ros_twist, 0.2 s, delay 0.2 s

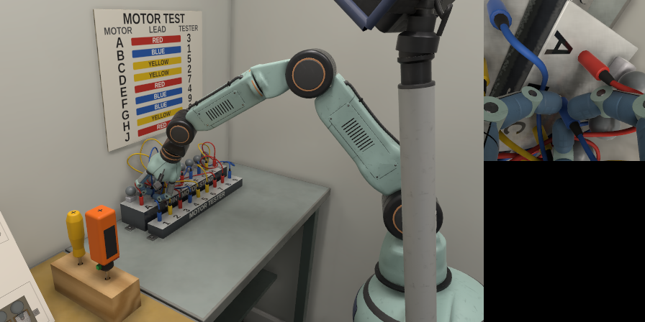R 626 136 80, 47 2 -88, 88 0 47, 9, tips 0 -11 141, 11 5 132, -12 6 132. Base. Camera -106 853 587, 48 -79 -37, -85 -53 3

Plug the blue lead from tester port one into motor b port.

twist: {linear: {x: -0.001, y: -0.001, z: -0.004}, angular: {x: 0.00, y: 0.08, z: 0.00}}
gripper: {position: 0.000}
thumb: {thumb_x: 0.000, thumb_y: 0.000, thumb_z: 0.000}
index: {index_x: 0.000, index_y: 0.000, index_z: 0.000}
middle: {middle_x: 0.000, middle_y: 0.000, middle_z: 0.000}
cmd_vel: {linear: {x: 0.000, y: 0.000}, angular: {z: 0.00}}
